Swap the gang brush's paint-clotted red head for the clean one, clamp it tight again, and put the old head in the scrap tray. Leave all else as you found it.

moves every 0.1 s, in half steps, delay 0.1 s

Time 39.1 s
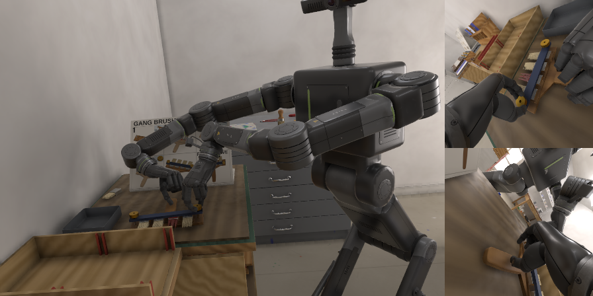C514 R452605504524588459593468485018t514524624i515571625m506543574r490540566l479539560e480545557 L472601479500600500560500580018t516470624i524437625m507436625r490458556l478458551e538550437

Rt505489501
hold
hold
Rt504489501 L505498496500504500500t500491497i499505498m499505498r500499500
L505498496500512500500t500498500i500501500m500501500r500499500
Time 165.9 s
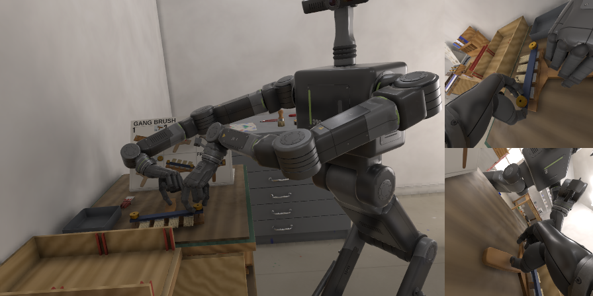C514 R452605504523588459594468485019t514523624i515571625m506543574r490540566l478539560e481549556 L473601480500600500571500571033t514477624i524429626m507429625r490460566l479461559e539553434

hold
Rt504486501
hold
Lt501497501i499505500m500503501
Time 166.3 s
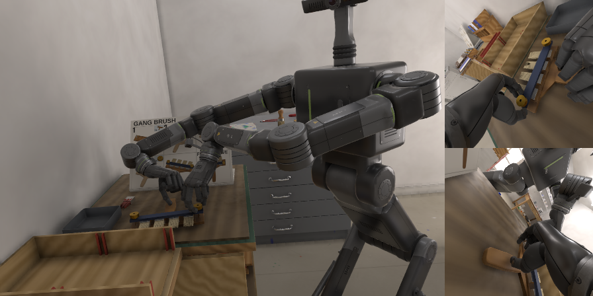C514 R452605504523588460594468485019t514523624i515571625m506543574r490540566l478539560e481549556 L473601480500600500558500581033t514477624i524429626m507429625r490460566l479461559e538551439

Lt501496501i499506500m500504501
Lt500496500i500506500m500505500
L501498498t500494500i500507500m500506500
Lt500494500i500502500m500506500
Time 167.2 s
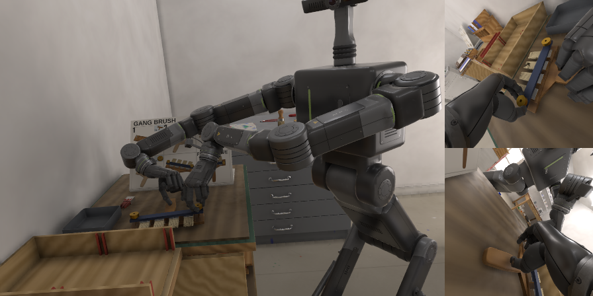C514 R452605504523588460594468485019t514523624i515571625m506543574r490540566l478539560e481549556 L473601480500600500559500581019t515471624i524436626m506437625r490460565l479461559e538551439

L501498498500512500500r500500497
L501498498500550500500t502486496i498509497r500500497l501499497
L501498498500584500500i498510497r500500497e513492416
Rt504487502 L501498498500600500500t502485496r500500497l500500498
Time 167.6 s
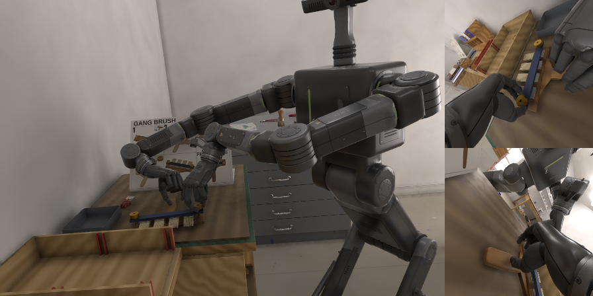C514 R452605504523588459594468485019t514523624i515571625m506543574r490540566l478539560e481549556 L473601480500600499575500566018t515470624i524436626m506438625r491460561l479461555e539551435

L500498500500604500500m500506498r500500497l500500498
L502498501503604500500t501483495i498511497l500500498e527488421
Rt504487501 L502498501503602500500t501482494i498512496m500507497r499499498l500499498
L504498501502604501500e522482445
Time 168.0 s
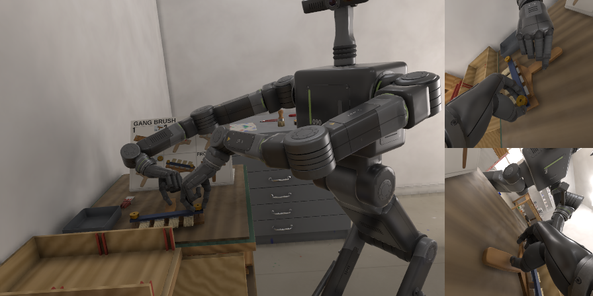C514 R452605504523588460594468485019t515523625i515571625m506543574r490540566l478539560e481549556 L473601479500600499600500499017t515470624i524436626m506438625r491460558l479460553e543549417

Rt504486501 L503500502502600501500l500499499e508456464
L504498501502588501500t502483495r500499499l500499499e497448483
L503498500501576498500
L503498500501572498500
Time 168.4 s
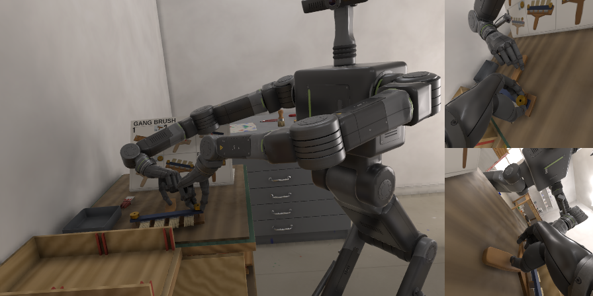C514 R452605504523588460594468485018t515524624i515571625m506543574r490540566l478539560e481549556 L473601479499600499578500437017t514469624i524436626m506437625r490459557l478459551e545541408

Rt503485501 L503498500501574498500m500508497r500498499l500499500
L504498501501576498500
L504498501501582498500
L504498501500586500500
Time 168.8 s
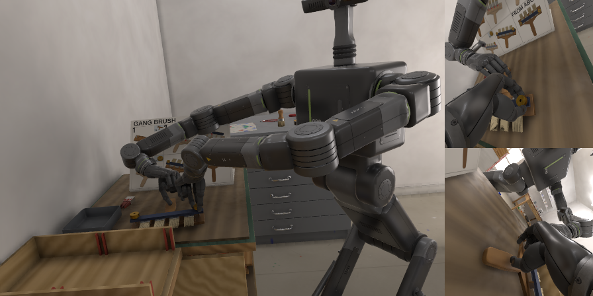C514 R452605504523588459594468485019t515523624i515571625m506543574r490540566l478539560e481549556 L472601479499600500536500407017t514469624i524436626m506437625r490457556l478458551e544546413

L504498501500578500500
L506498499501544498500
L506498499500516497500
hold
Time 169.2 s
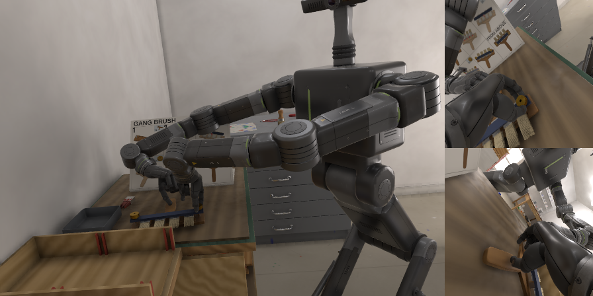C514 R452605504524588459594468485018t514524624i515571625m506543574r490540566l478539560e481549556 L472601480499600501494501400017t514469624i524436626m506438625r490457556l478458551e539547428

Rt504484501
Lt503485495i499510497m500507497
L506498499500498500500t501494499i499504499m500503499
L507498500500492500500t500501500i500499500m500499500
L506498499498464499500t500501500e517500448
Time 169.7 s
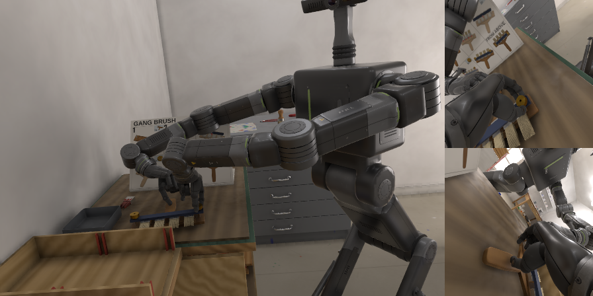C514 R452605504524588460594468485019t514523624i515571625m506543574r490540566l478539560e481549556 L472601480500600501494501400018t514470624i524436626m506438625r490457556l478458551e539547428

L506500499498430499500t501501500i500498500m500498500
L506500499500414500500t501501500i500497500m500498500
L504498498502416501500t501504500i500495500m500496500
L501498498502420501500t501505500i500495500m500494499r500501502l500500503e511460456
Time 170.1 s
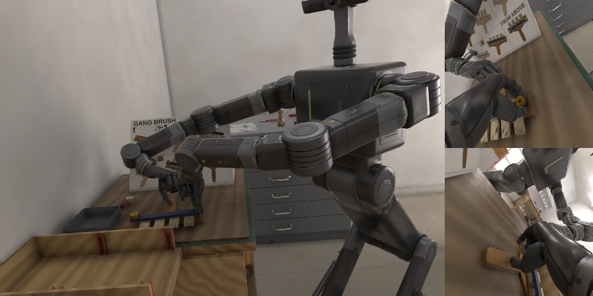C514 R452605504523588460594468485020t515522624i515571625m506543574r490540566l478539560e481549556 L473601480500600499533500406023t514472625i524434626m506434626r490457556l478458551e543547415

L502498501500424500500r500502506l501502505e507464473
L503498502500426500500m500498500r500502504l501502506e506500487
Rt504486502 L503500502502424501500r500503504l500501503e510546500
L501500498502412501500m500501500r500502503l500500502e506560516
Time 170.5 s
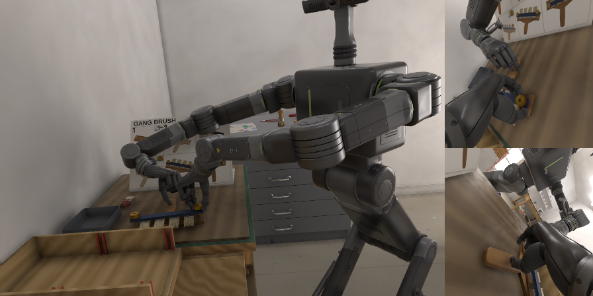C514 R452605504524588459594468485020t514522624i515571625m506543574r490540566l478539560e481549556 L473601480500600499577499436033t514477625i524429626m506428625r490459561l479460556e545542409

L500498497500402500500r500501503l500500502
L498496499500396500500
L499498502500396500500r500500502
L500500500499396502500r500499501l500501501
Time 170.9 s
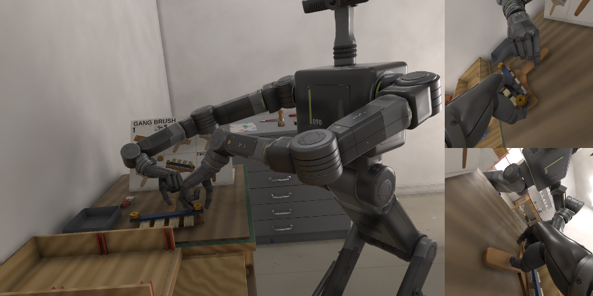C514 R452605504523588459594468485019t515523624i515571625m506543574r490540566l478539560e481549556 L473601480500600500600500496033t515477625i524429626m506429625r490461564l478460558e545551414

L501498498497396500500r500499501e473508594
Rt504486501 L501498498498396499500r500499501l501501501e473496601
L503500500498408499500e476482593
L503500500498444499500
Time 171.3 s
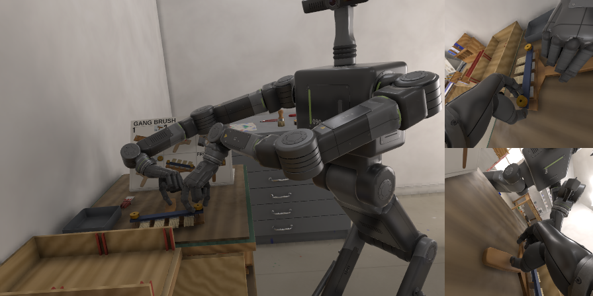C514 R452605504523588459594468485019t514523624i515571625m506543574r490540566l478539560e481549556 L473601480499600500577500564033t515477625i524429626m506429625r490460565l478461560e540553432

hold
hold
hold
hold
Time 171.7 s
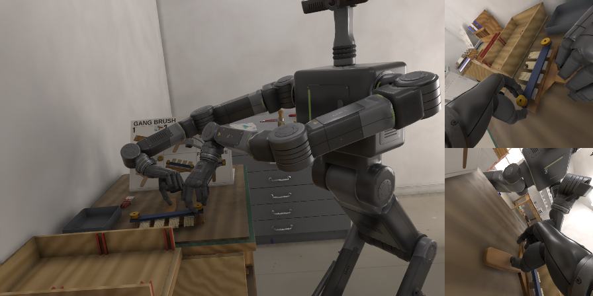C514 R452605504523588459594468485019t514523624i515571625m506543574r490540566l478539560e481549556 L473601480500600499559501581033t515477625i524429626m506429625r490460566l479461560e538551439

Rt503486501 Lt500495500i500505500m500504500
Lt500494500i500506500m500505500
Lt500494500i500506500m500505500
Lt500495500i500507500m500505500
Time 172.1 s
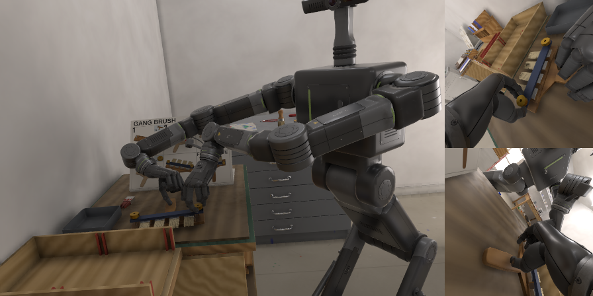C514 R452605504523588459594468485019t514523624i515571625m506543574r490540566l478539560e481549556 L473601480500600499559501581024t515473625i524434626m506433625r490460566l479461560e538551439

Lt501500500i500502500m500505500
Lm500505500
Lt501493498i499506498m500501499
Lt501486497i499509498m500503498r500500498l500500498
Lt501484496i499509498m499504498r500500497
Lt501486496l501500497
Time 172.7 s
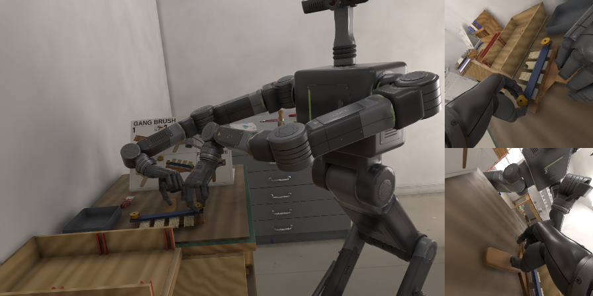C514 R452605504523588460594468485019t514523624i515571625m506543574r490540566l478539560e481549556 L473601480500600499559501581020t515471625i524436626m507436625r490460565l479461559e538551439

L501498498500512500500m500505498r500500497
Rt504486500 L501498498500548500500i498509497r500500497l501500497
L500498497500582500500r500500497e512488418
L501498498501600498500
